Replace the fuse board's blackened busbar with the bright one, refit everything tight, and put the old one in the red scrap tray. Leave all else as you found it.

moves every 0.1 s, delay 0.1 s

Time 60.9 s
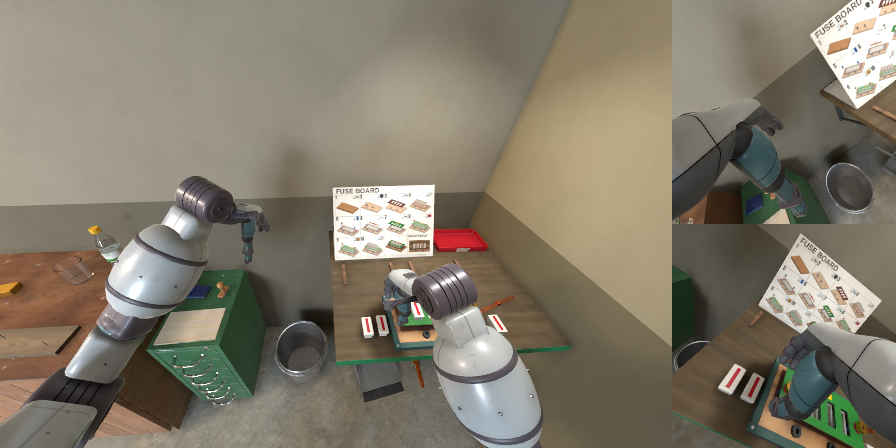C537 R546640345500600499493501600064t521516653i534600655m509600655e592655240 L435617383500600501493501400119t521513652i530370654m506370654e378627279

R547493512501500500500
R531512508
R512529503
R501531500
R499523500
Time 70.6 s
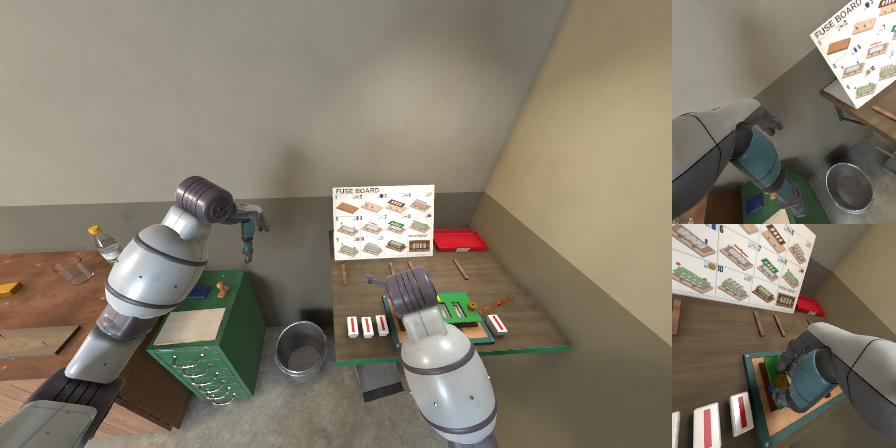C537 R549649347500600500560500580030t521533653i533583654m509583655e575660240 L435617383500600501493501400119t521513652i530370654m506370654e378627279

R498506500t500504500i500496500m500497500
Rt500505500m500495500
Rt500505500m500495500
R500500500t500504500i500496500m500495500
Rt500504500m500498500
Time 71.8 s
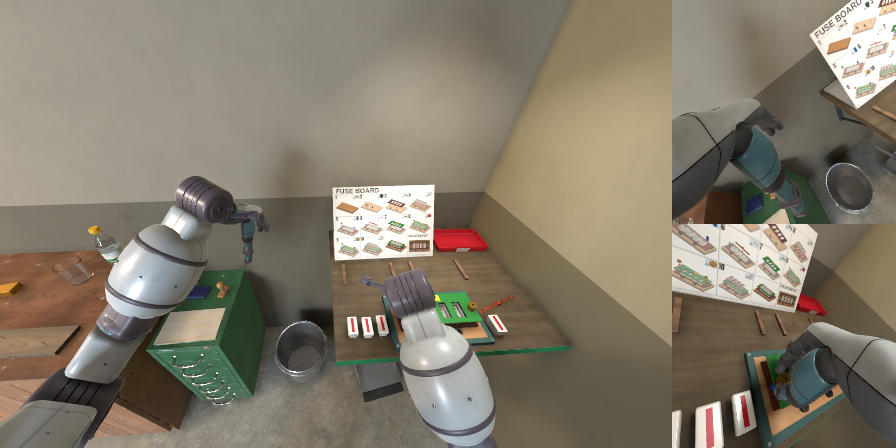C537 R548650347500600500559500581014t522541653i534576654m509577654e575660239 L435617383500600501493501400119t521513652i530370654m506370654e378627279

R501501499499457501500m499489496e555487484
R502501499499446501500t501520493i498492498
R502501499500443502500t501523492i498491497m499488495
R502501500500443502500t500526490i498489495m499487494
R502500500499447502500i498488495
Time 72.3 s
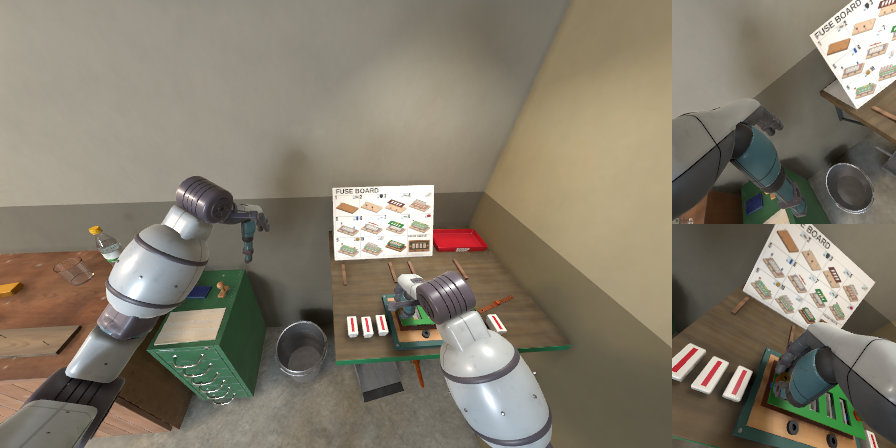C537 R549651347502600500483500599012t524543653i533575654m508576654e607650235 L435617383500600501493501400119t521513652i530370654m506370654e378628279

R502500500499467503500
R501500501500487503500t499525490i498488496
R500500500
hold
Rt499519493i498491497m500491496
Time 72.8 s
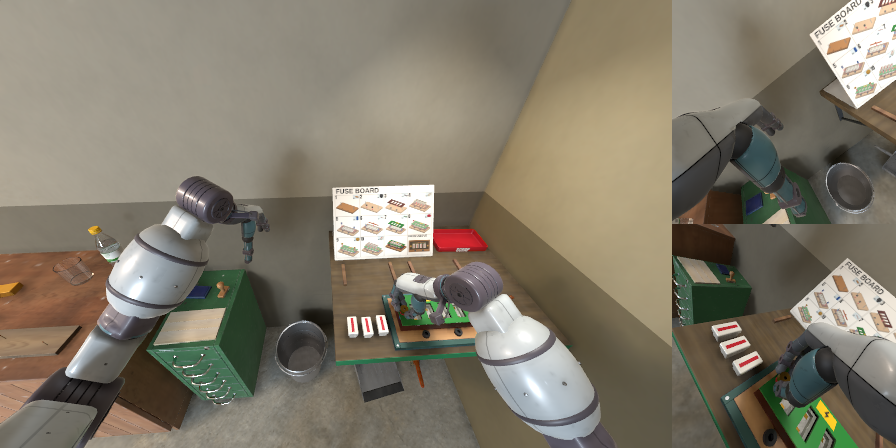C537 R549651347500600501446499584011t524543652i534575654m508575654e617644236 L435617383500600501493501400119t521513652i530370654m506370654e378628279

Rt499506498i499497499m500497499
Rt500499500i500501500m500501500
hold
Rt500499500
Ri500501500m500501500
Rt500498500i500503500m500503500
Rt499497500m500504500
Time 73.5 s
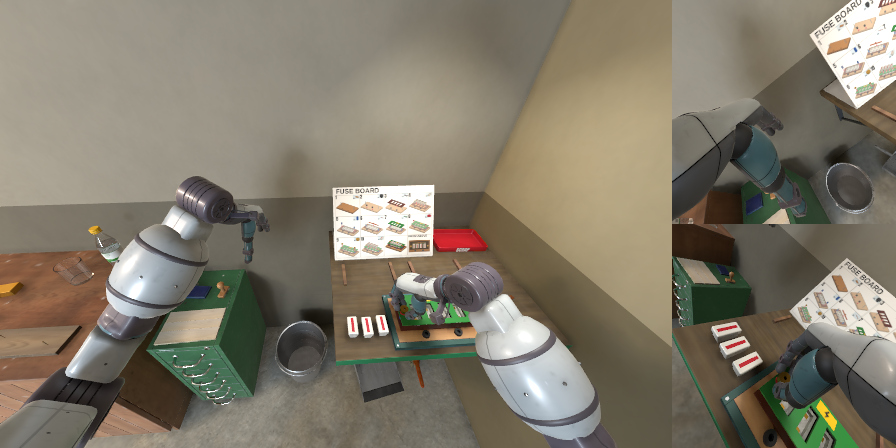C537 R549651347500600501446499584017t525540653i534578654m508577654e616644236 L435617383500600501493501400119t521513652i530370654m506370654e378628279

Ri500503500
Rt499497500i500501500
R500500500500504500500t498498500m501501500
R499500500499522499500t498498500e477516495
R498500500500543499500
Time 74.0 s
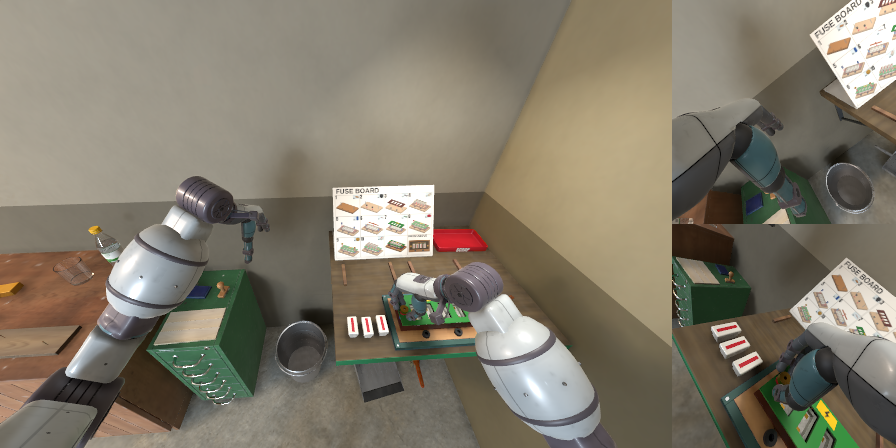C537 R549651347500600500451500587024t523536653i534581654m508581654e613646235 L435617383500600501493501400119t521513652i530370654m506370654e378627279

R496499500501554499500
R497499500501556498500i500501501
R498499501501557498500
R498499501500553498500t499500500
R498499501500534498500t499504501i500496500m500496501
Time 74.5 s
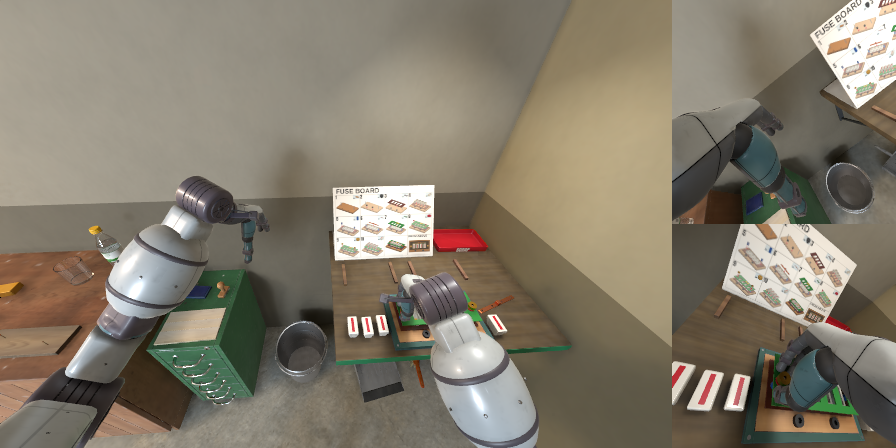C537 R549651347498600500543501590025t522536653i534581655m509581654e579660237 L435617383500600501493501400119t521513652i530370654m506370654e378627279

R499499501500514498500i500494500
Rt500504500i500494500m500496500
Rt500506500i500494500m500500499
Rt500506500i500499500
Rt501510497i499494498m500494498
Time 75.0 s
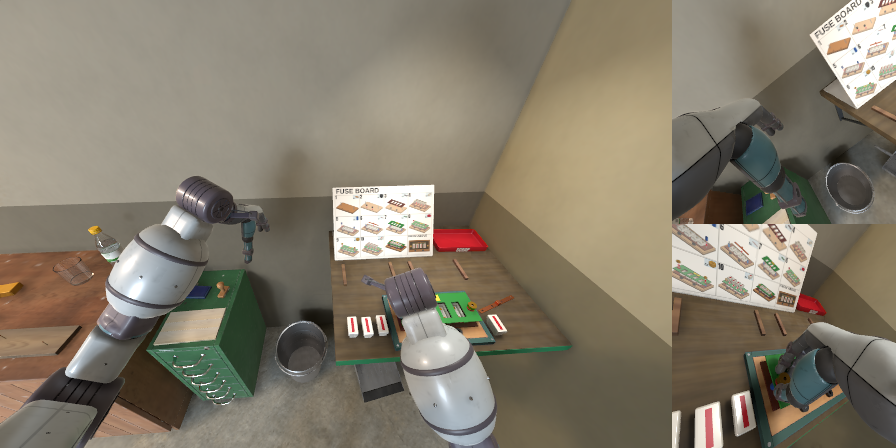C537 R548650347500600500561500580017t521540654i534576655m509579654e575660239 L435617383500600501493501400119t521513652i530370654m506370654e378627279

Rt502520493i498489496m500489497
R500501500500496500500t502521492i498488496m500488496
R501501500500477500500t502519493i498489496m500490496
R501501499500457501500t502520493i498489496m499489496e555488485
R502501499499446501500t503522492i498489496
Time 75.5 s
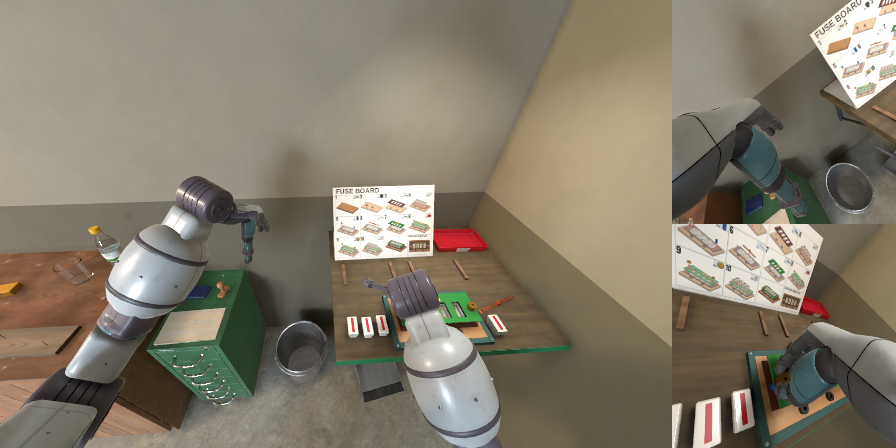C537 R549651347501600500542500591013t521542653i534574654m509577654e586658236 L436617383500600501493501400119t521513652i530370654m506370654e379628279

R502500499499444502500t504525491i498488496m499487495
R502500499499443502500t504527490i497486495m500486494
R503500499500447503500t504528489
R502500500500466503500i497486495
Rm499486494
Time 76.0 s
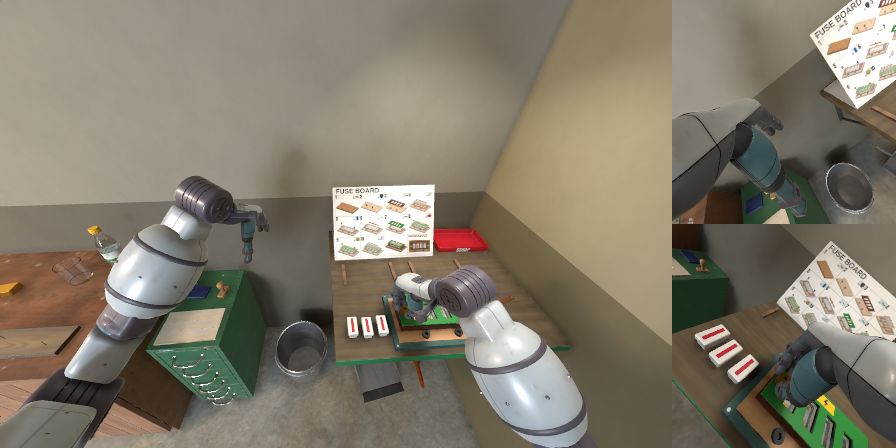C537 R549650347501600501450500587012t521543653i534574654m509576654e616644236 L435617382500600501493501400119t521513652i530370654m506370654e378627279

hold
hold
Rt504521493i497489497m499489496
Rt501507498i499496499m500496499
Rt500499500i500501500m501500500
Rm501501500
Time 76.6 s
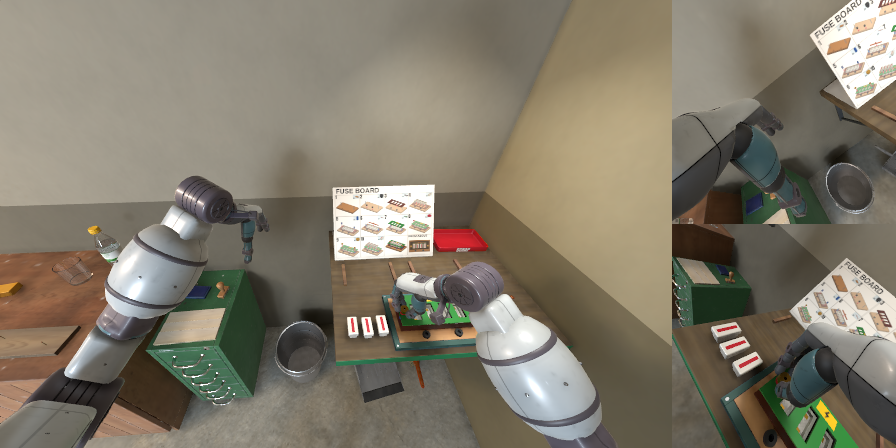C537 R549650347500600500446499584013t520542653i534574655m508577655e617643236 L435617382500600501493501400119t521513652i530370654m506370654e378627279

Ri500501500
Rt501500500i500501500m500501500
Rt501498500i500503500m500503500
Rt501494500i500506500m500505500
Rt501494500i499507500m500505500
Rt500496500i499504500
Rt500499500i499501500m500499500
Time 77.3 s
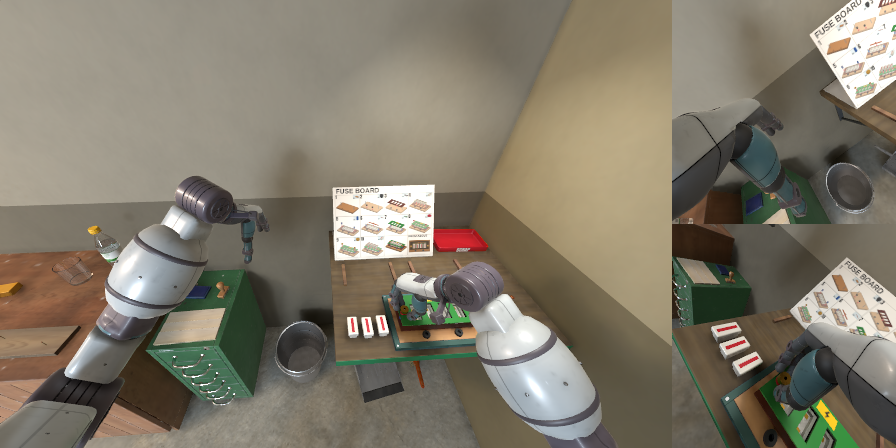C537 R549650347500600500446500584027t521535653i534582655m509584655e617643236 L435617382500600501493501400119t521513652i530370654m506370654e378627279

R498498503i500499500
R498497506
R502498512500501500500m500499500
R506500518500503500500
R502500521500505500500
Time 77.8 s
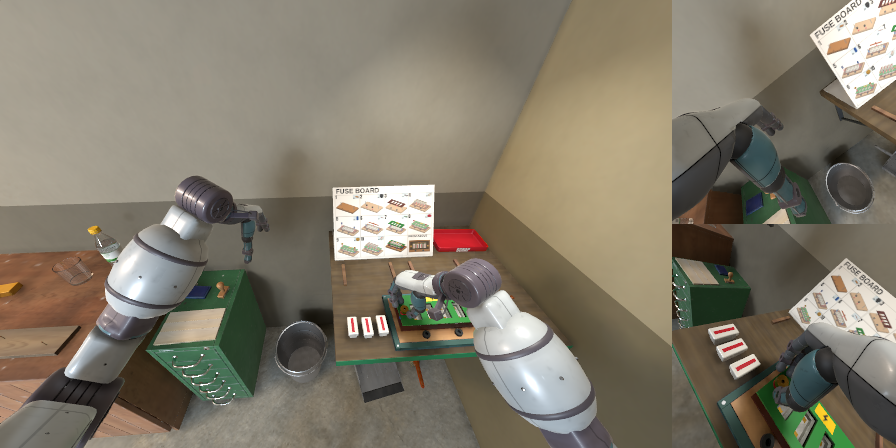C537 R550649350500600500447500585029t522532654i534581655m509582654e616643240 L435617382500600501493501400119t521513652i530370654m506370654e378627279

R494500520500505500500t500504500
R485500514500505499500t501506499
R479500505501505499500t503507499
R479500493501505500500t506507499
R484500484500505500500t509502500
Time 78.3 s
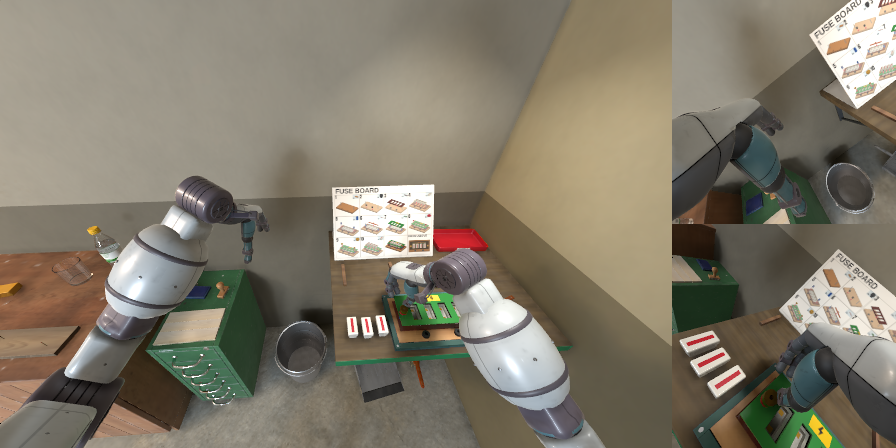C537 R545649357500600500455500589023t516538652i534581655m509582654e609646245 L435617382500600501493501400119t521513652i530370654m506370654e378627279

R495500479500505500500t508497501
R506500480500505500500t505494502
R515501485500505500500t501493502
R520500494500505500500t499493502e506499485
R520500505500504500500t497494501e503498494
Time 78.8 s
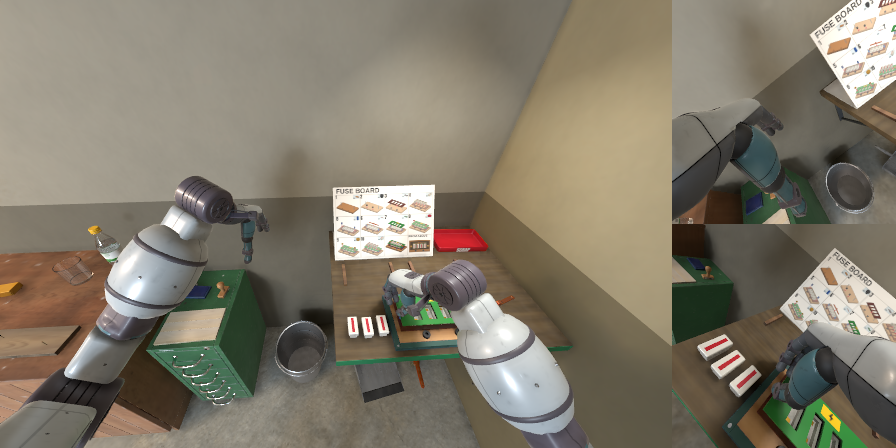C537 R546649349500600500463500593024t527537653i534581655m509582654e610647238 L435617383500600501493501400119t521513652i530370654m506370654e378627279

R517500514500504500500t495496501
R508501520500505500500t494500500
R498501521500505500500t495503499
R488500517500505499500t497506499
R481500509500505499500t501508498
